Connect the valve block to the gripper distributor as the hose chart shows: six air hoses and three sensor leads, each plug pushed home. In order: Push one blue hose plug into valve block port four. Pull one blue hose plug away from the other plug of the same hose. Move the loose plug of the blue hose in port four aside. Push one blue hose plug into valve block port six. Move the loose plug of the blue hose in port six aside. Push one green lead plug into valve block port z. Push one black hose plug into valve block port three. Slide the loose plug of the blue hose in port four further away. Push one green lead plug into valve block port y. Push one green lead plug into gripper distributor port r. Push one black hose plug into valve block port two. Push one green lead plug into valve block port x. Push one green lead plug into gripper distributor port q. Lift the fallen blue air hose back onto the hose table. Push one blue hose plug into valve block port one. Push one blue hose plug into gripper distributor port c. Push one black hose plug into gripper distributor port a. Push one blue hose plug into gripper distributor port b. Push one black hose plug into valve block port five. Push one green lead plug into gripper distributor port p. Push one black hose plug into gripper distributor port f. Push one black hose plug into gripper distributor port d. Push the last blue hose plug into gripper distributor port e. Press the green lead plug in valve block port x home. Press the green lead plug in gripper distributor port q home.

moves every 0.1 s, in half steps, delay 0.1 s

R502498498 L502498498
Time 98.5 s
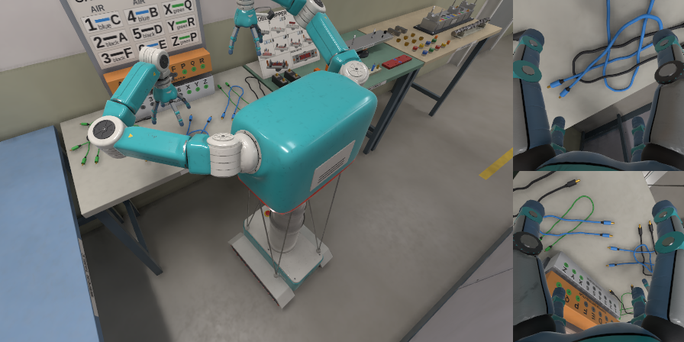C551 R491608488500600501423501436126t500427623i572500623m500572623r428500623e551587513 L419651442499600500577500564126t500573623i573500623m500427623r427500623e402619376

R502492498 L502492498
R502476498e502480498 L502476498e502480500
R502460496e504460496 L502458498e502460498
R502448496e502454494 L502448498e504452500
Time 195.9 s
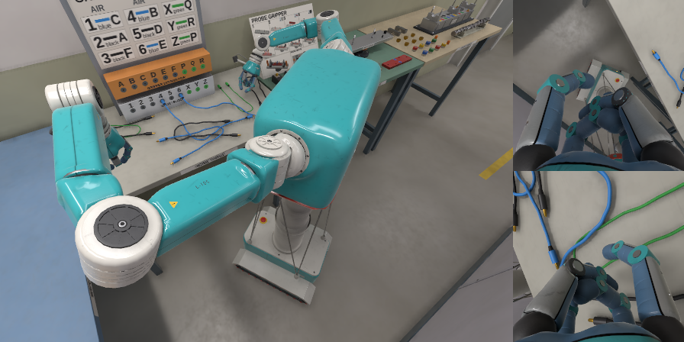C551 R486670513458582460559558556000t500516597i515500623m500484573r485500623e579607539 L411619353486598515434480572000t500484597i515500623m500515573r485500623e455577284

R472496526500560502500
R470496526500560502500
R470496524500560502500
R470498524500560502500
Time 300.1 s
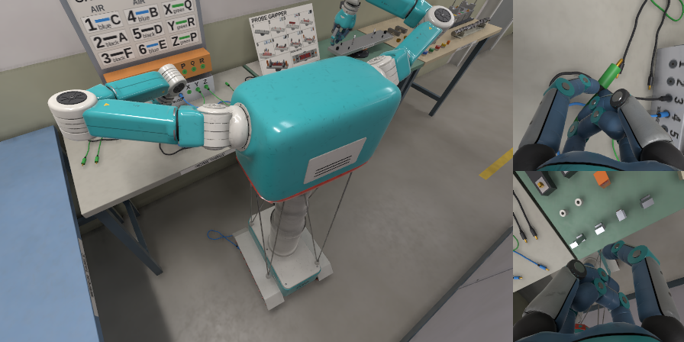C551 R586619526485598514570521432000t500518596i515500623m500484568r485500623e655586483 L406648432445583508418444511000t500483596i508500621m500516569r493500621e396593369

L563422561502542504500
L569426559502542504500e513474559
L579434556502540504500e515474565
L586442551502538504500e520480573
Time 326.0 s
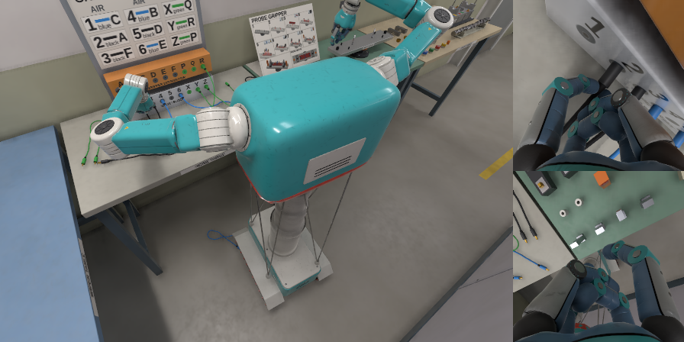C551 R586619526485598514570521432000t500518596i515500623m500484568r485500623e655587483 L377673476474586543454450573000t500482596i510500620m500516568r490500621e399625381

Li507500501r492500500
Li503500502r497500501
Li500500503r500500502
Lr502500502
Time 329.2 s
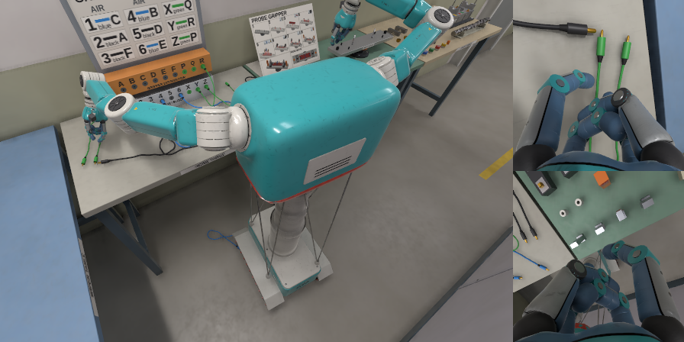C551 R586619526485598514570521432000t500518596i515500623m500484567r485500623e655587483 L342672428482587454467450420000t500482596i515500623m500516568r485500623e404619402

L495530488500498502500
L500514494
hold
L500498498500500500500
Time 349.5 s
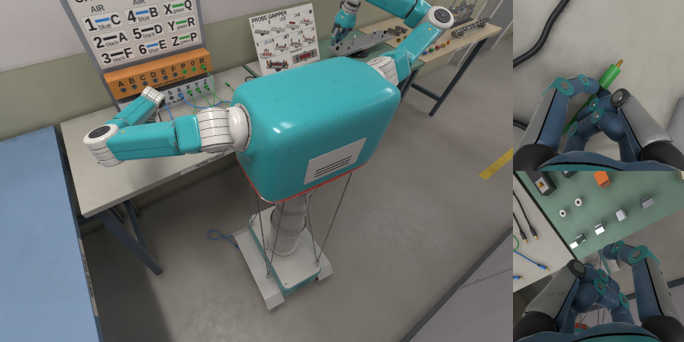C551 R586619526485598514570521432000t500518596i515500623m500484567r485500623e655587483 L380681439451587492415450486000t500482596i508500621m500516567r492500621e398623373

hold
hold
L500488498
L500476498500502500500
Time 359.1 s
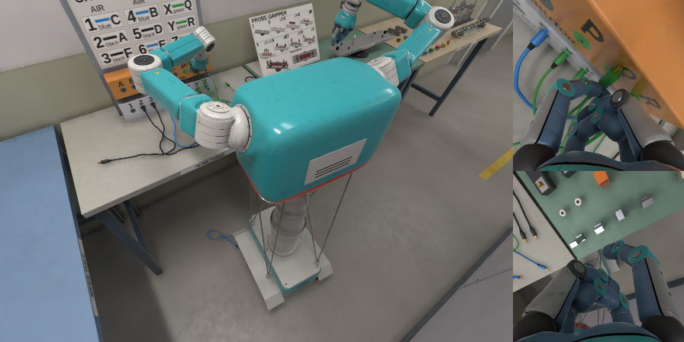C551 R586619526485598514570521432000t500518595i515500623m500484567r485500623e655587483 L432647515466582546451443566000t500482596i504500618m500516567r495500619e418601426

L507496489
L511494483
L505498490
hold
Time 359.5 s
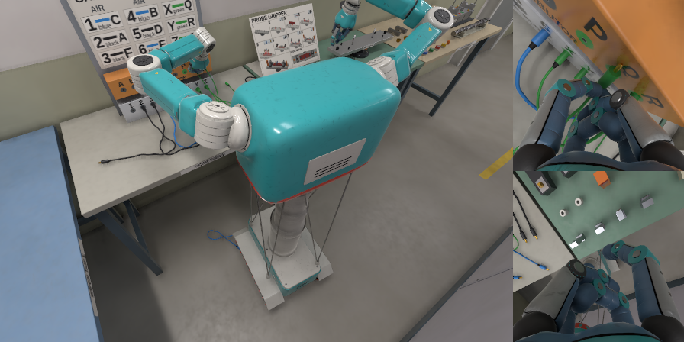C551 R586619526485598514570521432000t500518596i515500623m500484567r485500623e655587483 L433647513466582546451442566000t500482596i504500618m500516568r495500619e418601425

L502498498
hold
L500496498
hold
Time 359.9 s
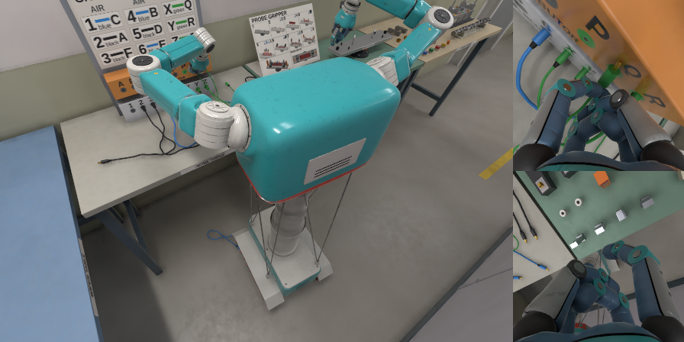C551 R586619526485598514570521432000t500518595i515500623m500484567r485500623e655587483 L433647513466582546451443566000t500482596i504500618m500516568r495500619e418601425

L502498498
L504498494
L505500492500502500500
L506504494500506500500
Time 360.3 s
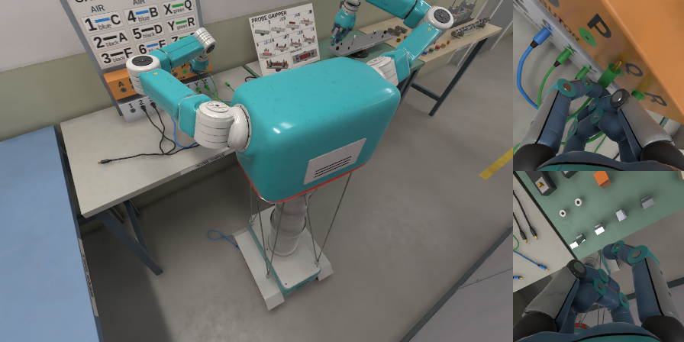C551 R586619526485598514570521432000t500518596i515500623m500484567r485500623e655587483 L434647512466582546451443566000t500482596i504500618m500516568r495500619e418601425

L504506496500508500500
L504508498500508500500
L504508498500508500500
L504506496500508500500
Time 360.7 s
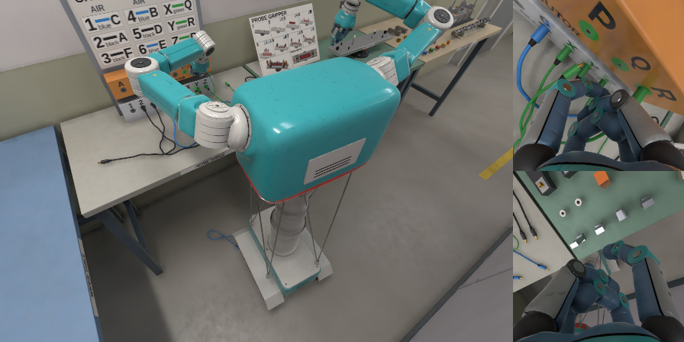C551 R586619526485598514570521432000t500518595i515500623m500484567r485500623e655587483 L435649512469582548455443569000t500482596i504500618m500516568r495500619e417602424

L504506496500506500500
L506506498500506500500
L504506500500506500500
L500502502500504500500
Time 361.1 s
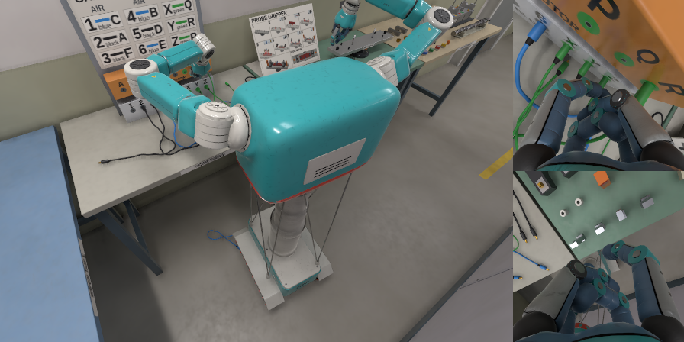C551 R586619526485598514570521432000t500518595i515500623m500484567r485500623e655587483 L435651512471582550459443571000t500482596i504500618m500516567r495500619e416603423

L496496502
L498490502
L498486500
L500486496
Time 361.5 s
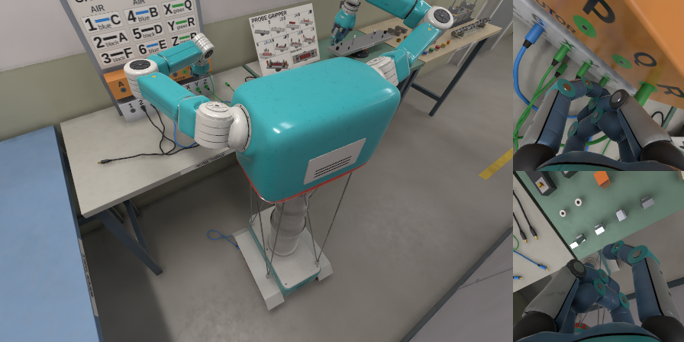C551 R586619526485598514570521432000t500518596i515500623m500484567r485500623e655587483 L435651512472582550460443571000t500482596i504500618m500516568r495500619e416603423

L500486496
L500486498
L498488498
L498488498
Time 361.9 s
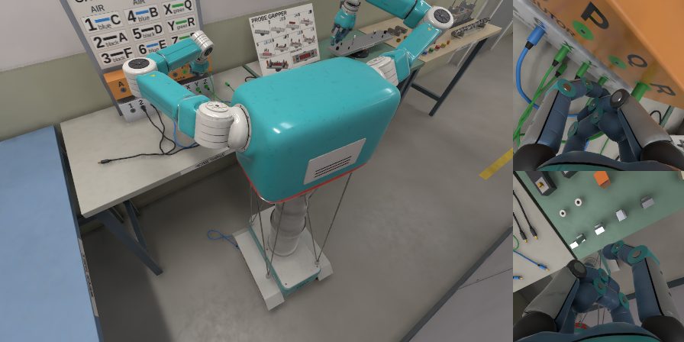C551 R586619526485598514570521432000t500518595i515500623m500484567r485500623e655587483 L434648512472582550460443571000t500482596i504500618m500516567r495500619e415601423

hold
hold
hold
Li511500505r490500504
hold
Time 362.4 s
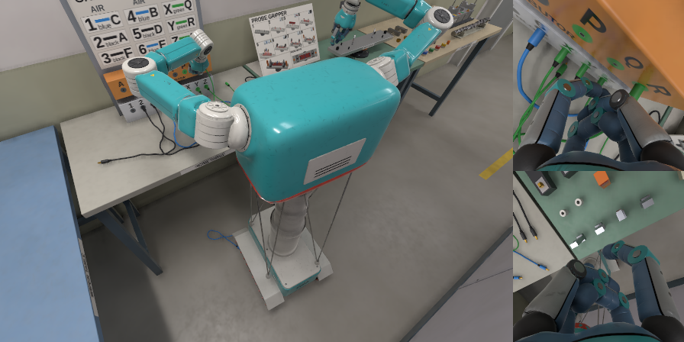C551 R586619526485598514570521432000t500518596i515500623m500484567r485500623e655587483 L434647512472582550460443571000t500482596i504500618m500516568r495500619e415601422

hold
hold
hold
hold
hold
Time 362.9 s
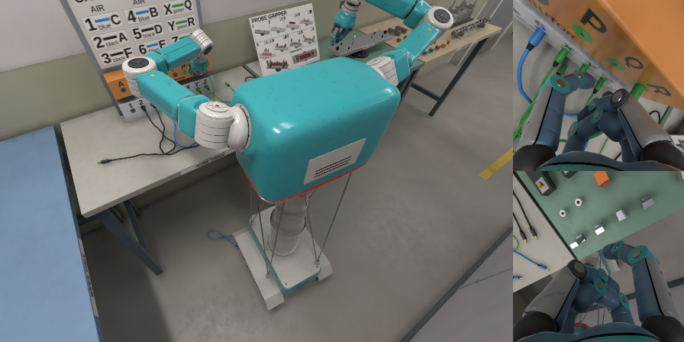C551 R586619526485598514570521432000t500518596i515500623m500484567r485500623e655587483 L434647512472582550460443571000t500482596i515500623m500516567r485500623e415601422

hold
Lm500500508
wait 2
L505484490
L510470479
L517458461
L525456440498500498500
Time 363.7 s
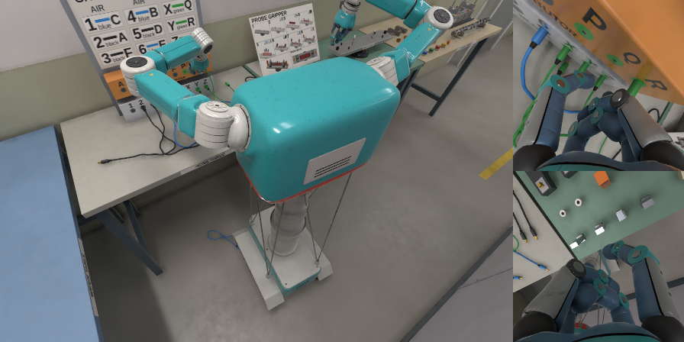C551 R586619526485598514570521432000t500518595i515500623m500484567r485500623e655587483 L436644509472582550460443571000t500482596i515500623m500516567r485500623e413598420

L526462426496498496500
L528470420494496496500
L530478417492496497500
L530488415492496497500e484478471
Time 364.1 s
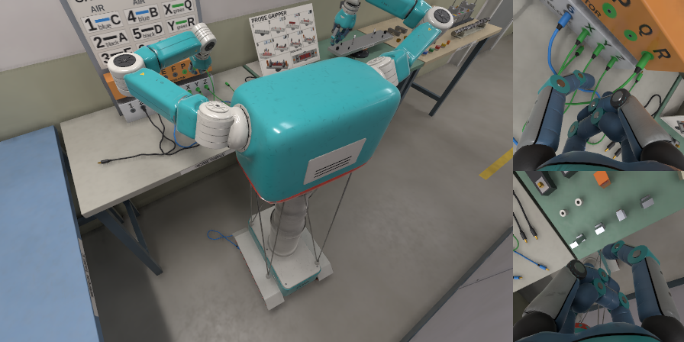C551 R586619526485598514570521432000t500518595i515500623m500484567r485500623e655587483 L442636493473584547457446572000t500482596i515500623m500516567r485500623e409594413

L532500417494496496500
L534514419494498496500
L534528423492500495500
L532538427
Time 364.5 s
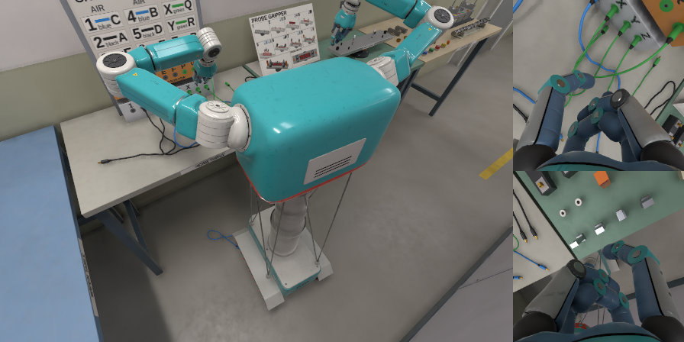C551 R586619526485598514570521432000t500518596i515500623m500484567r485500623e655587483 L448637477474586543455449573000t500482596i515500623m500516567r485500623e407592409

L533546431494498496500
L533550433494498496500
L533550437494500496500
L531548439
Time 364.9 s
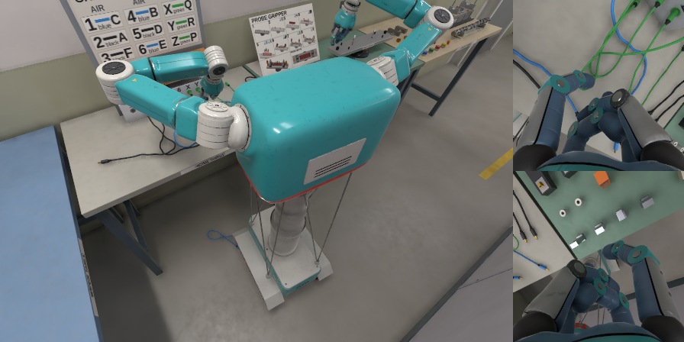C551 R586619526485598514570521432000t500518595i515500623m500484567r485500623e655587483 L456648462476589539453454575000t500482596i515500623m500516567r485500623e405597408

L526536450496500498500
L519524464e500514506
L509512481
hold
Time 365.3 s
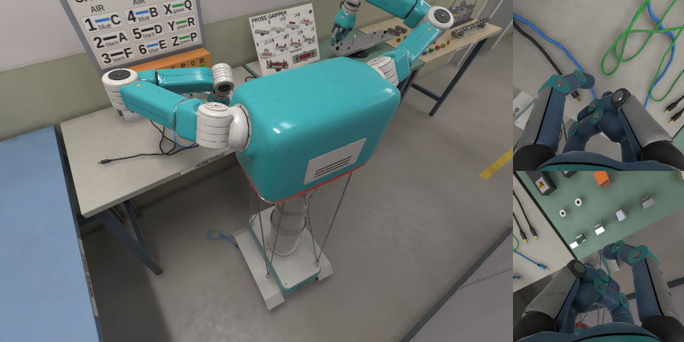C551 R586619526485598514570521432000t500518596i515500623m500484567r485500623e655587483 L461657451477590536452457577000t500482596i515500623m500516567r485500623e406603409

hold
hold
L499504508
L493510517504500502500
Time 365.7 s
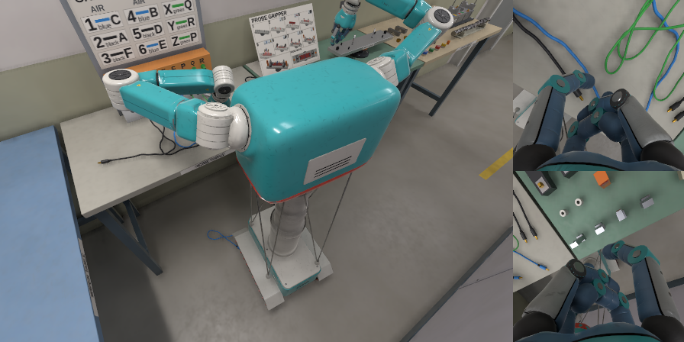C551 R586619526485598514570521432000t500518595i515500623m500484567r485500623e655587483 L461657451477590536452457577000t500482596i515500623m500516567r485500623e406603409

L488518527506500504500
L483526537508500505500
L481528540508500505500
L483526539508500505500
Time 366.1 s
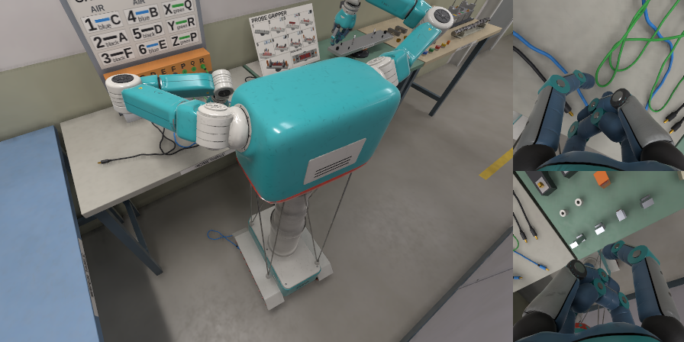C551 R586619526485598514570521432000t500518595i515500623m500484567r485500623e655587483 L458663459474587541454451574000t500482596i515500623m500516567r485500623e406607409

L486522531508500503500
L492514521506500502500
L495506508502500502500
hold
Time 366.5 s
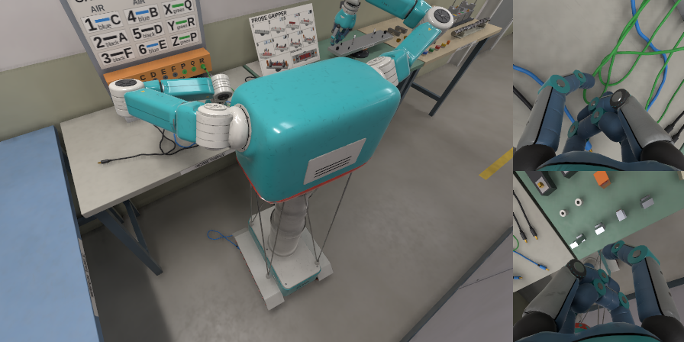C551 R586619526485598514570521432000t500518596i515500623m500484567r485500623e655587483 L455667464472585544455448572000t500482596i515500623m500516567r485500623e406610410

hold
L502500500
L500508500498500498500
L498518500496500496500
L498524502494500496500e500506500
